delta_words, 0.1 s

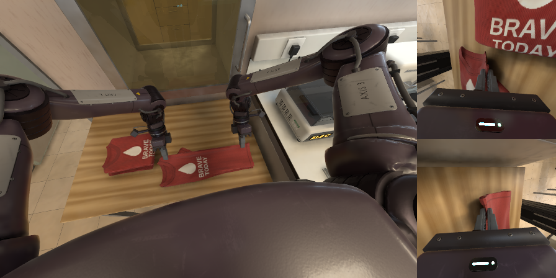R 163 591 323, 15 88 -44, 16 -46 -87, 4. L -196 590 259, 9 89 -45, -16 46 87, 5. Base. Camera 643, 0 86 51, 100 0 0

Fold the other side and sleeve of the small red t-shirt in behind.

R left 1 down 4 away 6 tipnear 1 open 2 L left 2 down 4 away 7 tipnear 1 open 2 B500500500
